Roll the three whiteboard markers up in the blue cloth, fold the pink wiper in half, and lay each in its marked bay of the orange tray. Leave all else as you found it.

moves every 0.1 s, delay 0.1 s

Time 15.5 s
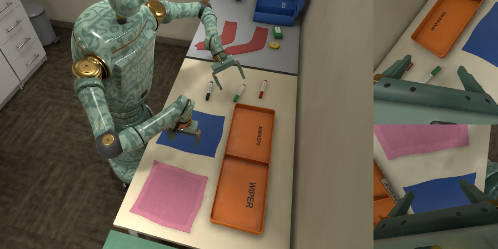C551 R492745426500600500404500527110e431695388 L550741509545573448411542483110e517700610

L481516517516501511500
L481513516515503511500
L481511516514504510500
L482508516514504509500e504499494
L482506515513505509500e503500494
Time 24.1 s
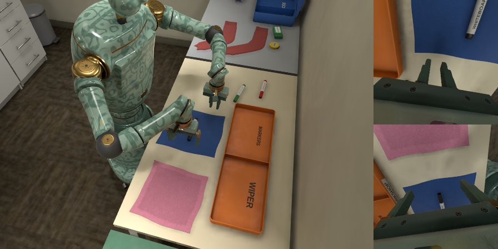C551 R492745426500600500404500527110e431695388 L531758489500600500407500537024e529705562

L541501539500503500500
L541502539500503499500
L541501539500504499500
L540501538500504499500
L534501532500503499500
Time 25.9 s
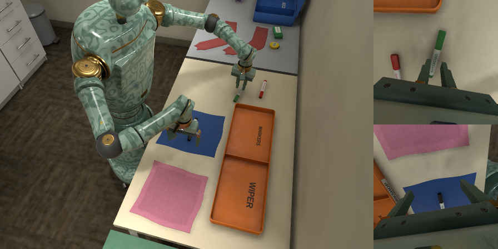C551 R492745426500600500404500527110e431695388 L565760522500600500412500547035e527704584

L500520499500501500500
L499516500
L500509501
L500504500
hold
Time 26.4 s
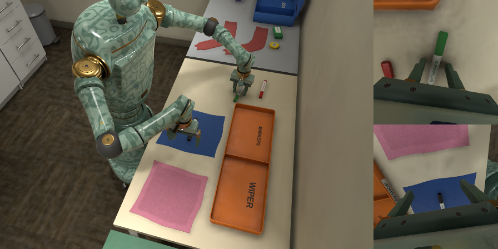C551 R492745426500600500404500527110e431695388 L565769522500600500412500548048e526708583

hold
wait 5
L500499501500500500460
L500499501500500500460
L500499500500500500461
hold
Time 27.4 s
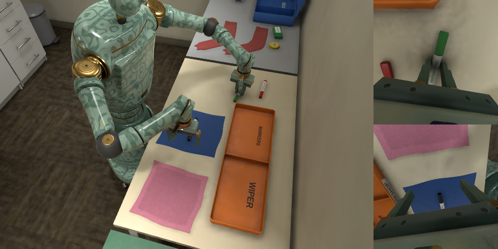C551 R492745426500600500404500527110e431695388 L565769522500600500412500548018e526709583

hold
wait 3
L499490500
L497479499
L490471490500499500500
L480470479500498500500
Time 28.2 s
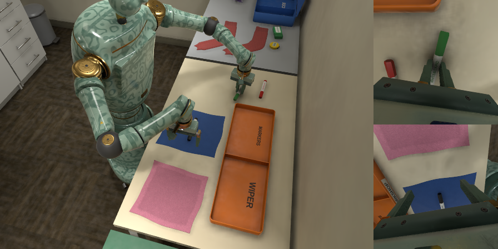C551 R492745426500600500404500527110e431695388 L564765521500600499412501548018e526707583

L470481468501496501500
L464493461501496501500
L461499458500496501500
L461500458499496500500
L461501458500496500500
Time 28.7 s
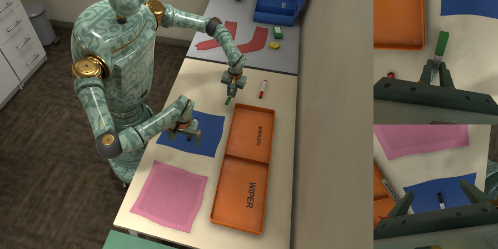C551 R492745426500600500404500527110e431695388 L549757504500600500410500543018e529703573

L461500458500495500500e498505462
L461500458500495500500
L461500459500496501500
L461499458499496501500
L461500458499496500500
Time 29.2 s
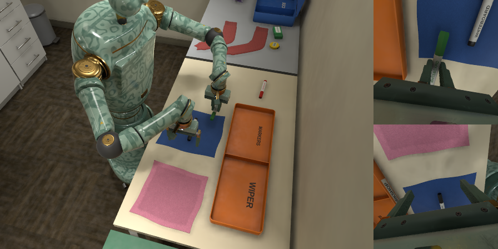C551 R492745426500600500404500527110e432695388 L528757480500600501406500535018e528705552

L462504460500496500500
L466508463500496500500
L477517475499497500500
L489524490
L497522498
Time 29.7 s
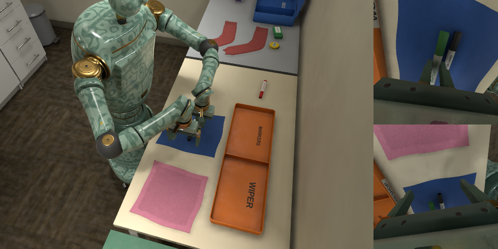C551 R492745426500600500404500527110e432695388 L510762460500600501404500528018e520706531

L500515500
L500507501
hold
hold
hold
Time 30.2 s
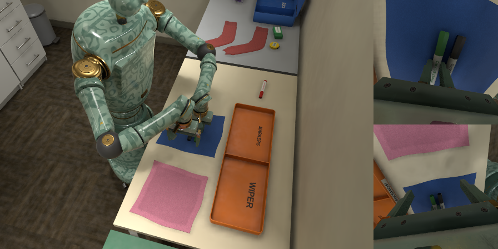C551 R492745426500600500404500527110e431695388 L510769459500600500404500528018e518711531

L500499500500500500510
L500499500500500500506
hold
hold
L499498500
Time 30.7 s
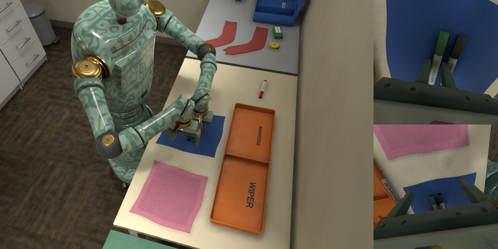C551 R492745426500600500404500527110e431695388 L510769459500600500404500528024e518710531

L499491500
L501482502
L511473509500500499500
L522471518
L534482527500501499500e516493529
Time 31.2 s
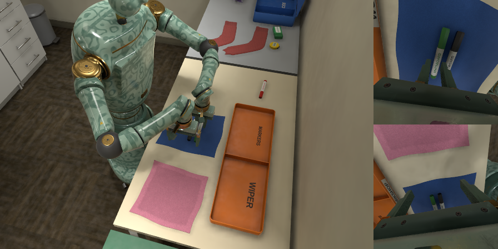C551 R492745426500600500404500527110e431695388 L513760462501600499404501528024e521706533

L542495533499502498500e513501535
L545501535e511502538
L545501535500501498500e509501536
L545501535500501497500e507502534
L545501536
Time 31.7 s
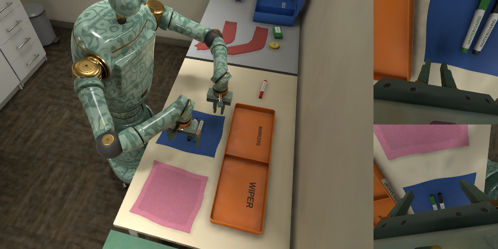C551 R492745426500600500404500527110e431695388 L536757480504600498405504530024e528705551

L545501536499501498500
L545501536499501497500
L545501535499501497500
L545501535
L544501535500501498500
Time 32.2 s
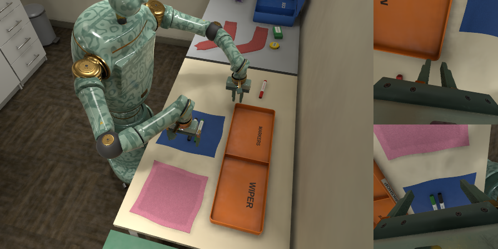C551 R492745426500600500404500527110e431695388 L560758500507600497405508532024e529705568

L544500535500501497500
L545500535499501497500
L545501535499501497500
L544501534499501497500
L541500532499501497500
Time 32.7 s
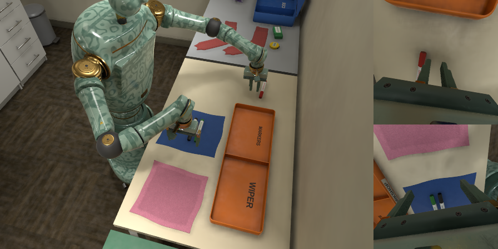C551 R492745426500600500404500527110e431695388 L585759520511599496406511534024e529704575

L531500525
L521499516500500498500
L510499506
L502499501
hold
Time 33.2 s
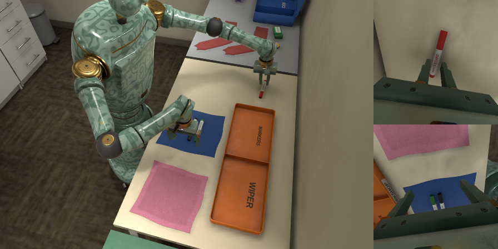C551 R492745426500600500404500527110e431695388 L597759529513599495407514534024e530702573

hold
L500505500500501500524
L500512499
L499517499500501500500
L499519499
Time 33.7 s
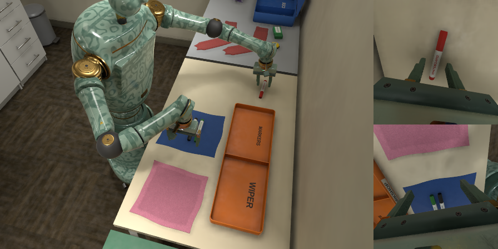C551 R492745426500600500404500527110e431695388 L597763529513599495407514535048e529703572

L500515499
L500509500
L499504500
L499501500
hold
hold
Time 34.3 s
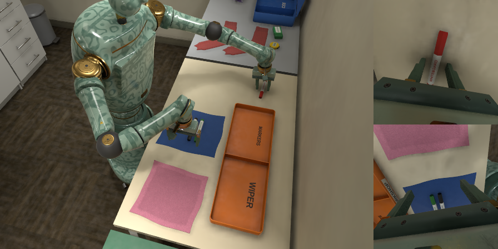C551 R492745426500600500404500527110e432695388 L597769529513599495408514536048e529706570

L499500500500500500460
L499500500500500500460
L500500500500500499460
L500499500500500499482
L500499501500500500500
hold
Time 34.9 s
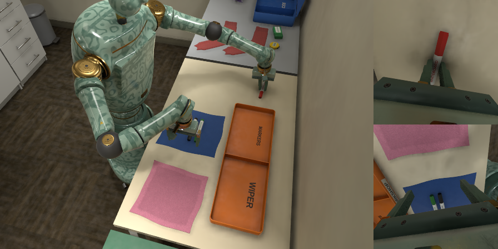C551 R492745426500600500404500527110e431695388 L597769529513599495408514536018e529706570

hold
hold
L499491500
L498481498
L490472492
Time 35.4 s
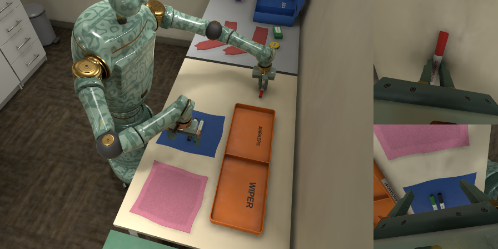C551 R492745426500600500404500527110e431695388 L597766529513599495408514536018e529706571

L479469483500499501500
L468479473501499502500
L460493465501499503500e501499497
L456500462501499503500
L455500462500499503500
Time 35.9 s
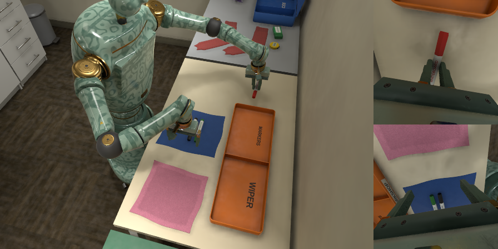C551 R492745426500600500404500527110e431695388 L582757516512599496407512534018e529703574

L455500462500499503500
L455501461501499504500
L455501461501499503500
L455501462501499503500
L456500463501498503500
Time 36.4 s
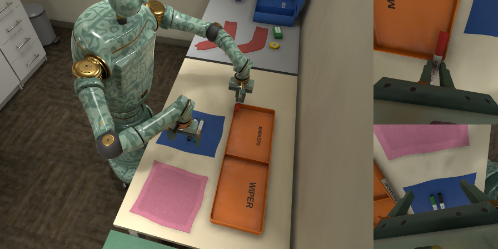C551 R492745426500600500404500527110e432695388 L559757494507600498406508532018e529705565

L456499462
L456500462500499502500
L456501463500499503500
L457500463501499503500
L457500463501499502500
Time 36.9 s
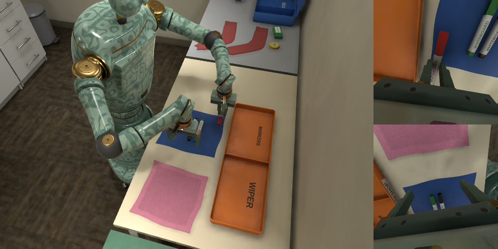C551 R492745426500600500404500527110e432695388 L535758473503600499405503530018e527705548

L458504464500498502500
L462509468
L476518479500499501500
L490523491
L497521498
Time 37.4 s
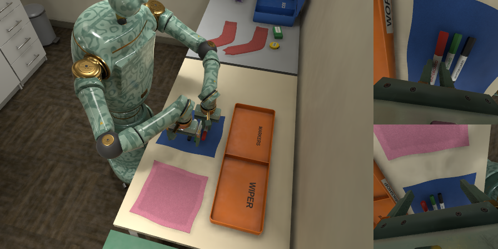C551 R492745426500600500404500527110e432695388 L518763457500600500404500527018e519706530

L500514501
L500506501
hold
hold
R499500500500500500460 L499500500500501500510
R499500500500500500460 L499500500500501500506
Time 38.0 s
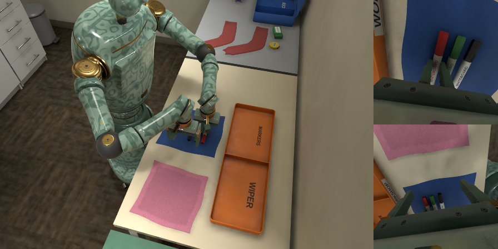C551 R492745426500600500404500527110e431695388 L518769457500600500404500527018e517710530

R500499500500500500460 L500500500500500500500
R500499501500500500461
hold
hold
R501500500
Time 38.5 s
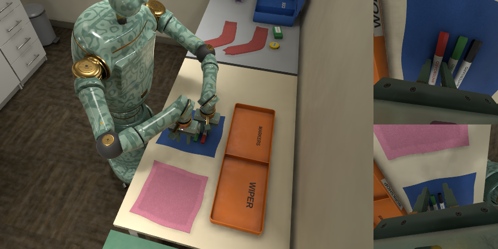C551 R492745426500600500404500527032e432695388 L518769457500600500404500528024e517710530

R506501497
R514504494 L499498501
R528508489 L499491501
R540511487 L502482502
R546515495 L511476509
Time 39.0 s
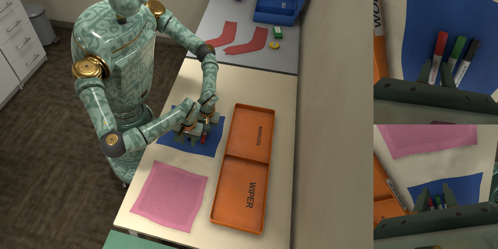C551 R499747423500600500404500527032e436696390 L517767457500600500404500528024e518710530

R547518507 L521475519
R540519523 L530484528
R531517532 L535495532
R521512528 L529500526
R512507519 L519500517
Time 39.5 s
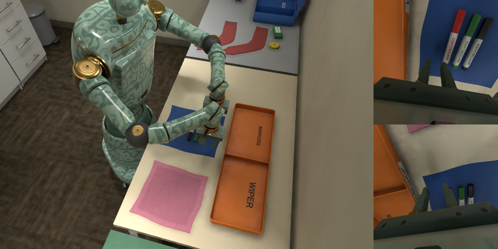C551 R521757429499600501404499527032e454702405 L530758468500600499404500528024e525704541

R505503509 L508500508
hold
hold
L500499500
hold
hold
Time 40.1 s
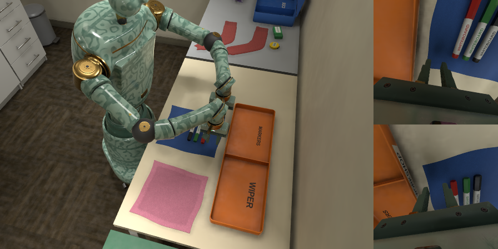C551 R524759434500600500404500527032e457703409 L535758473500600500404500528024e526705545

hold
R499499501
hold
R499499500
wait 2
R499504499 L499505500500500500508
R498510498 L499511501
R498518497499500500500 L499518501
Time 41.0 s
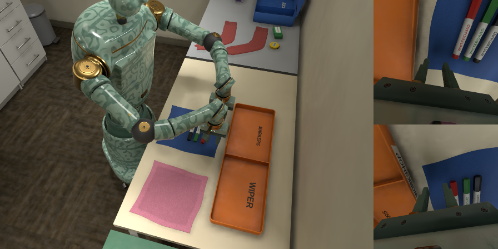C551 R524760434500600500404500527032e457703409 L535760473500600500404500528032e526705545

R498522497499500499500 L499522501
R498520499 L499520501500500499500
R499516500 L499515500
R499510500 L500510500
R499508500 L500506500
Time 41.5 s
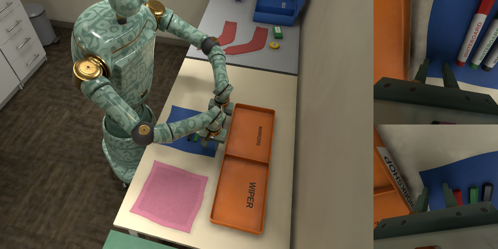C551 R523769433501600499404501527032e455709410 L535770473501600500404501528032e524710545

R499508500 L500506501
hold
hold
R499509500500500501494 L500506501500500500494
R499509500500500500500 L500507501
R499508500500500500494 L500506501500500500494
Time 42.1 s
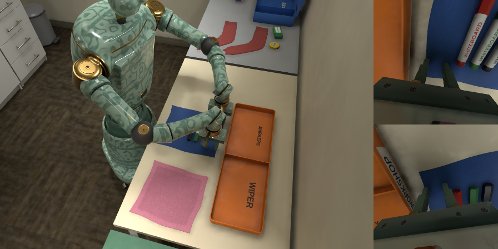C551 R523769433501600500404501527027e455709410 L534770473501600500404501528026e524711545

hold
R500507500500500501494 L501505500500500500494
R499506500
R499505500500500500494 L501504501500500500494
L501503501
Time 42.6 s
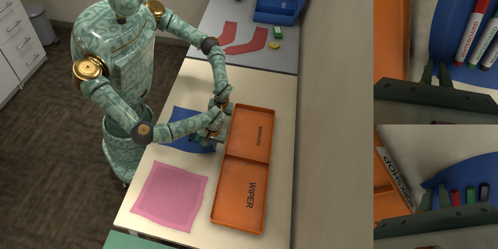C551 R523769433501600500404501527016e455709410 L534770473501600499404501528015e524711545

R499504500500500501497 L500503501500499500497
R499503499 L500502501
R499502499500500500497 L500501501500500500497
R499501499
R499500499 L500500501
